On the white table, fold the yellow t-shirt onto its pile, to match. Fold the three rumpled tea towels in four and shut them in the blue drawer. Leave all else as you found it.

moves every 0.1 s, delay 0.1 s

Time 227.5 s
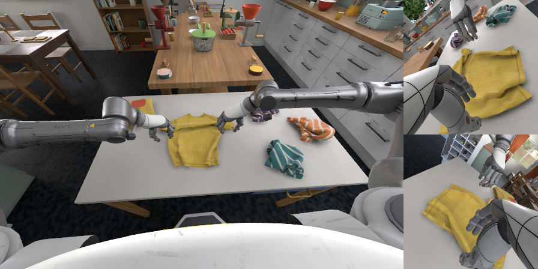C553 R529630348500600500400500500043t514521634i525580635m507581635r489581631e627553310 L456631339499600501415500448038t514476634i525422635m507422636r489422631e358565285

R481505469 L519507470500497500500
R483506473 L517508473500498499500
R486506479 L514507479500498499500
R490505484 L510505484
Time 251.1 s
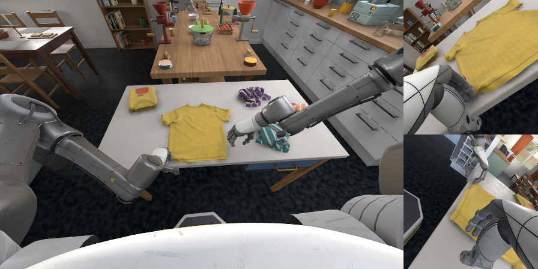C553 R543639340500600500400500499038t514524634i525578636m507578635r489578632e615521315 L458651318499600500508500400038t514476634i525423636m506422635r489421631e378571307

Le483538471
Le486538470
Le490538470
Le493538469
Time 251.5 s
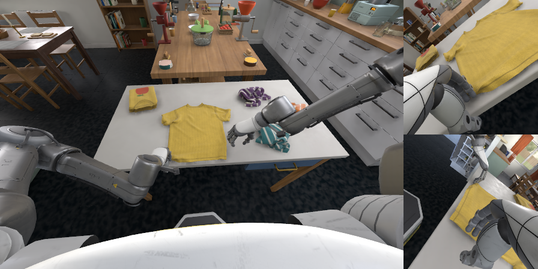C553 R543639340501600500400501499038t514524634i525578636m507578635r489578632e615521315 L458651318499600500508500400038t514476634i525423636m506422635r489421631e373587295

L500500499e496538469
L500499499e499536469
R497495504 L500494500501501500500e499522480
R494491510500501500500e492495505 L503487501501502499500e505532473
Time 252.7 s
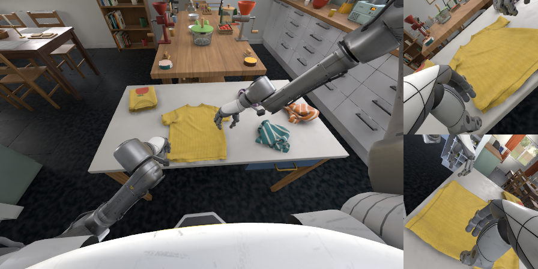C553 R525630362501600500400501505038t514524634i525578636m507578635r489578632e594515327 L457638323500600500487500401038t514476634i525423636m506422635r489421631e405642250

R464494526 L501492506501511500500e507501506
R463494525501502500500 L501493506501511500500e498497509
R463495524 L500494506500511500500
R463497522501502501500 L500495505500511500500
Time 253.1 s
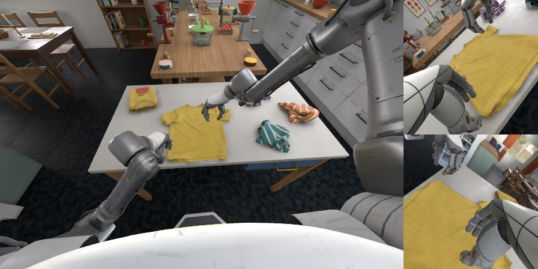C553 R509628374501600499400501507038t514524634i525578636m507578635r489578632e577515333 L457635326500600500470500405038t514476634i525423636m506422635r489421631e405641253

R463498520501502501500 L501496505501511500500
R464498516501502500500 L501498504501511500500
R465498514501502500500 L501498503500512500500
R467499513 L501498502500514499500
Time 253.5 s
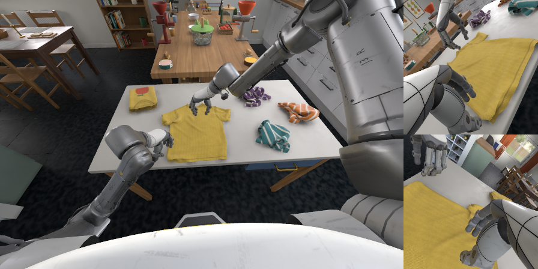C553 R493628382501600499401501510038t514524634i525578636m507578635r489578632e562517336 L458634328500600500454500411038t514476634i525423636m506422635r489421631e401639256

R467500513501502500500 L501499502500515499500
R467501512501502500500 L501500503500516500500
R467501511501502501500e474518505 L501500502500516500500
R467502510501502501500e479522505 L501499502500516499500
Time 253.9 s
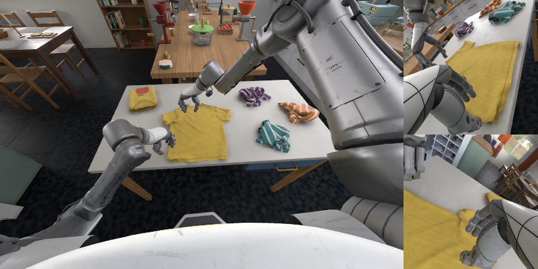C553 R479628387501600500401501512038t514524634i525578636m507578635r489578632e549522338 L458634329500600500435500424038t514476634i525423636m506422635r489421631e395635258

R468502510501502500500e479523504 L501499502500516499500
R467502509501502500500e478523502 L501500502500516500500
R467503508501502501500e476525502 L502500501500516500500
R467504506500502501500e477528501 L502500501500516500500
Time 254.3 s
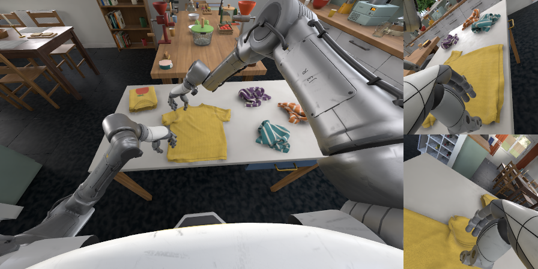C553 R466630391501600500401501515038t514524634i525578636m507578635r489578632e542528339 L458635330500600500420500440038t514476634i525423636m506422635r489421631e391631261

R468504505e477528499 L502500501500515500500
R471504503501502501500e479526499 L502500500500514500500
R475504502e481524498 L501501499500513499500
R481503500e484519497 L502500499500510499500
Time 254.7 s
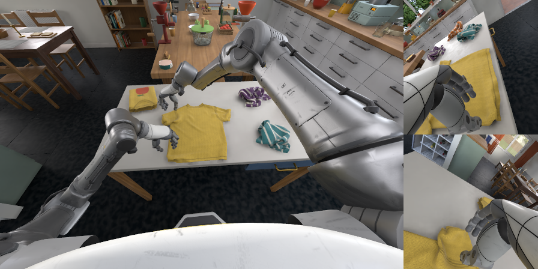C553 R452632394500600500402500518038t514524634i525578636m507578635r489578632e531540338 L459635331500600500408500461038t514476634i525423636m506422635r489421631e386627265

R487502499500501500500e488516497 L502500500500507500500
R494500499
hold
hold
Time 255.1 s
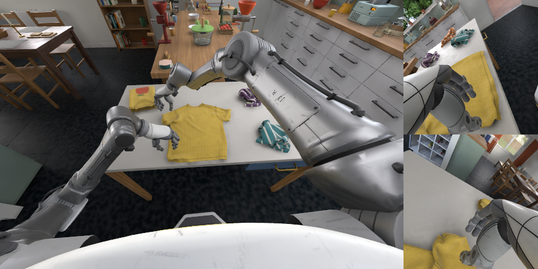C553 R448633394501600500402501519038t514524634i525578636m507578635r489578632e528543337 L459635331500600500406500467038t514476634i525423636m506422635r489421631e386626266

hold
hold
hold
R503499499 L502499499
hold
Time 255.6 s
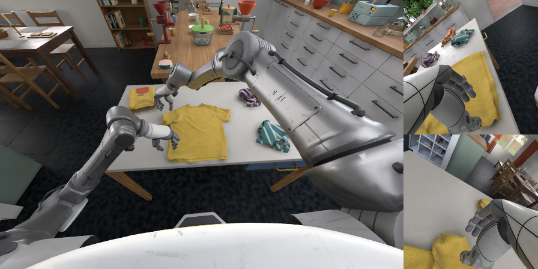C553 R448633394501600500402501519038t514524634i525578636m507578635r489578632e528543337 L459635331500600500406500467038t514476634i525423636m506422635r489421631e386626267

hold
R501499498
hold
R501500499 L501501499500501500500t500498500i500502500m500502500r500502500
R499504500501498501500 L503506500500503500500t500495499m500501500
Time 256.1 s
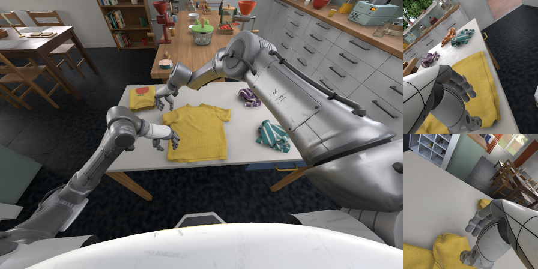C553 R448633394501600500402501519038t514524634i525578636m507578635r489578632e528542337 L460635331500600500406500467037t514476634i525423636m506422635r489421631e386626267

R497509501501496501500 L504511501500506500500t501489498i500506499m500502499
R496516502500494500500e491538496 L504516502500509500500t500498500i500502500m500501500
R496520502500493500500e490548494 L504519502501511500500t499503500i500499500
R499522501500494500500 L504520501501510500500
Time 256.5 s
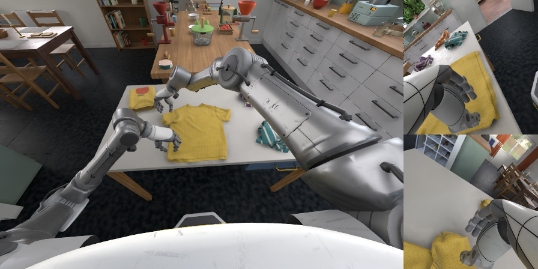C553 R446640395500600500401500510038t514524634i525578636m507578635r489578632e525556336 L461643332500600500402500479030t515471634i525426635m506424635r489423631e386626267

R501520499500496500500 L503518500500507500500
R501518498 L502515499
R501517498501499501500 L501512499
R502513497 L500509499
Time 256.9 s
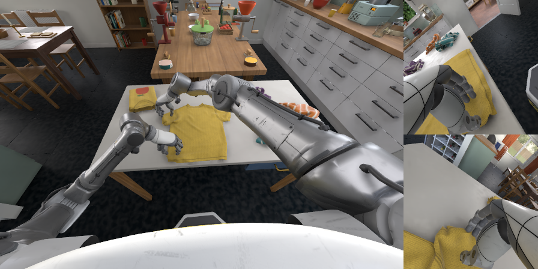C553 R445648396500600500400500506038t514524634i525578636m507578635r489578632e522570333 L461650332500600500401500485034t514475634i525424635m506424635r489423631e387627266

R502508497 L501506499
R502503498
hold
hold
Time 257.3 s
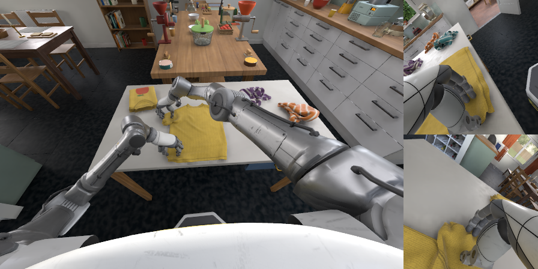C553 R445651396499600500400499506038t514524634i525578636m507578635r489578632e520575331 L461651332500600500401500485034t514475634i525424635m506424635r489423631e387628265

hold
Rm500500501
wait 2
R502500496 L501500499
R502501496 L501501499
Rm500501500
